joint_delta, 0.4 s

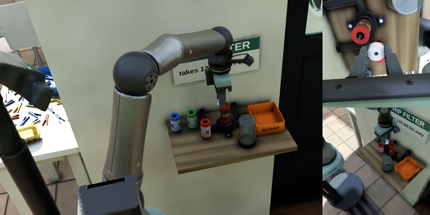R joints 72 12 24 101 -5 68 -131, 329 -357 152, 0 0 -100, -100 9 0, 25. Torso joints 420. Camera -626 -105 952, 77 -5 -63, -16 -98 -13

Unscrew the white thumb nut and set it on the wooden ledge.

R488416434617542459896475
